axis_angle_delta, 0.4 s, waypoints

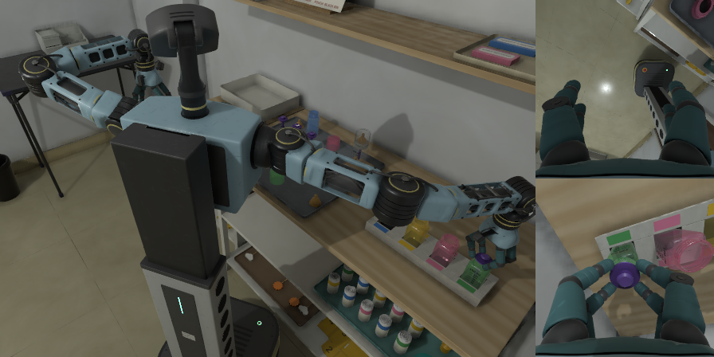R 147 -769 124, 0 0 -100, 73 69 0, 27, tips 19 -21 130, 19 22 130, -19 21 131, -19 -20 130. L 329 341 289, 0 0 -100, 0 -100 0, 112, tips 19 66 131, 19 -66 131, -19 -66 131, -19 66 131. Base. Camera -639 -440 893, 73 27 -62, 34 -94 0

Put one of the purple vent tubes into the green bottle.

right position: 0.0 0.0 -0.1; rotation: 0.93 -0.25 -0.27 0.2; gripper: 4.2; thumb: 0.0 -0.8 0.0; index: 0.0 0.7 0.0; middle: 0.0 0.8 0.0; ring: 0.0 -1.0 0.0
left position: 0.0 -0.1 0.0
base: 0.0 0.0 0.0
